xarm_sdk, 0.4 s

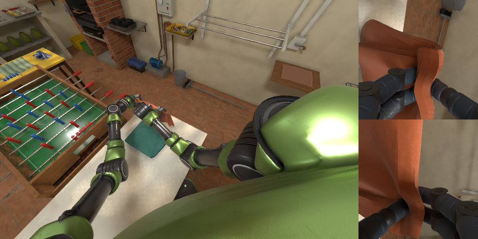R 612 -142 282, 49 -69 -53, 36 -39 85, 3, tips 0 -17 142, 12 3 146, -12 2 147. L 770 -19 272, 39 -55 -74, 49 -56 67, 4, tips 0 17 144, 12 -4 147, -12 -3 146. Base. Head -26 57. Camera 112 -17 968, 48 -24 -85, -43 -90 1
right.set_servo_cartesian([611.9, -142.0, 281.5, 121.8, 3.4, 37.5])
right.set_gripper_position(20)
right.move_thumb(0.0, -17.1, 142.1)
right.move_index(11.5, 3.5, 146.0)
right.move_middle(-11.5, 2.4, 146.8)
left.set_servo_cartesian([769.7, -19.5, 271.9, 137.9, 2.7, 38.4])
left.set_gripper_position(26)
left.move_thumb(0.0, 17.2, 144.3)
left.move_index(11.5, -4.4, 146.7)
left.move_middle(-11.5, -3.1, 145.6)
base.move(0.0, 0.0, 0.0)
head.move(-25.8, 57.3)

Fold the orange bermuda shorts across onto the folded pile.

right.set_servo_cartesian([611.0, -137.7, 265.4, 122.7, 3.5, 37.0])
right.set_gripper_position(0)
right.move_thumb(0.0, 8.6, 129.0)
right.move_index(11.5, -19.6, 132.3)
right.move_middle(-11.5, -22.2, 131.0)
left.set_servo_cartesian([768.8, -16.2, 255.9, 138.9, 2.6, 38.0])
left.set_gripper_position(0)
left.move_thumb(0.0, -13.3, 127.6)
left.move_index(11.5, 20.7, 131.5)
left.move_middle(-11.5, 20.3, 132.2)
base.move(-0.1, 0.0, 0.0)
